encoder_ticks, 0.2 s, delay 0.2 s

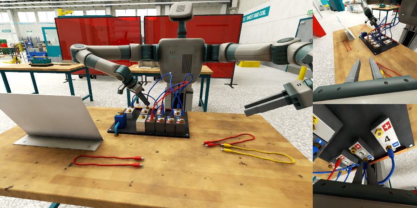R joints 96 66 -115 139 -68 60 108, 290 -206 952, -40 43 -81, -73 -68 0, 13. L joints 98 33 -113 43 -17 97 76, 703 234 1102, -31 -78 -55, -93 36 2, 34. Torso joints 733. Base. Camera 1271 -19 1327, -93 -12 -36, -13 99 0
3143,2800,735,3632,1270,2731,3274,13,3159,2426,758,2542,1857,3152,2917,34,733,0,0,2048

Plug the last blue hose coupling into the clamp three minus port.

3131,2798,730,3629,1254,2721,3272,0,3158,2424,758,2539,1857,3154,2917,34,733,0,0,2048
